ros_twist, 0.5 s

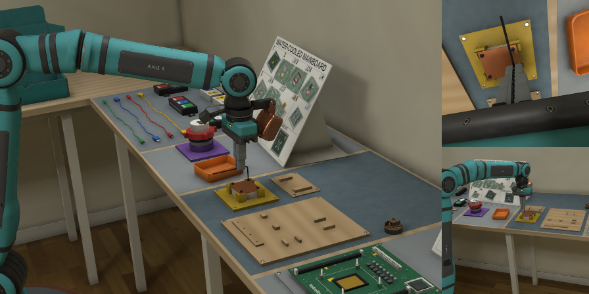R 564 419 71, -5 -3 -100, -87 49 2, 2. Camera 1596 -920 763, -59 73 -35, 79 60 -8

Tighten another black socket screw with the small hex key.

twist: {linear: {x: -0.008, y: 0.007, z: -0.009}, angular: {x: 0.00, y: 0.00, z: -0.39}}
gripper: {position: 0.000}
